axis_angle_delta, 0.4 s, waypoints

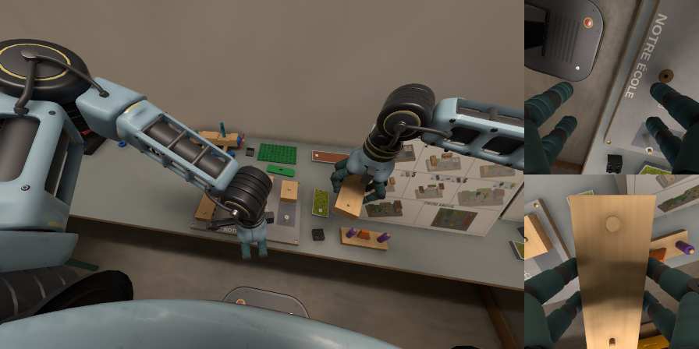R 412 -166 188, 0 -1 -100, -30 -95 1, 47, tips 19 -31 130, 19 32 131, -19 32 131, -19 -31 131. L 277 63 102, 0 0 -100, 95 31 0, 69, tips 19 42 131, 19 -43 131, -19 -43 131, -19 43 131. Base. Camera 126 12 586, 58 10 -80, 17 -98 0

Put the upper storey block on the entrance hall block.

right position: 1.4 12.8 -1.9; rotation: 0.03 -0.01 1.00 16.3; gripper: 3.2; thumb: 0.0 2.4 -0.7; index: 0.0 -3.9 -1.5; middle: 0.0 -3.8 -1.5; ring: 0.0 3.8 -1.5
left position: 0.0 0.1 0.0; rotation: -0.99 0.15 -0.08 0.1; gripper: 6.9; thumb: 0.0 0.0 0.0; index: 0.0 0.0 0.0; middle: 0.0 0.0 0.0; ring: 0.0 0.1 0.0
base: 0.0 0.0 0.0
